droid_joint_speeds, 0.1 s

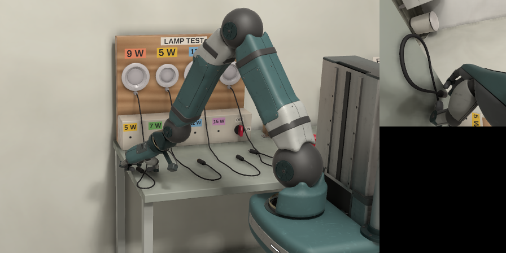R joints 60 25 126 -22 -53, 315 -482 781, -22 -58 -78, 94 -35 0, 20, tips 16 23 106, 17 71 107, 6 44 74. Torso joints 472. Base. Camera 704 1172 1444, -30 -91 -29, -95 30 2

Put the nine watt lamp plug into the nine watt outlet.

[0.00, 0.00, 0.00, 0.00, 0.00, 0.91, 0.004, 0.117, 0.001, 0.004, -0.106, 0.002, 0.000, 0.000, 0.000, 0.000, 0.000, 0.000, 0.00]
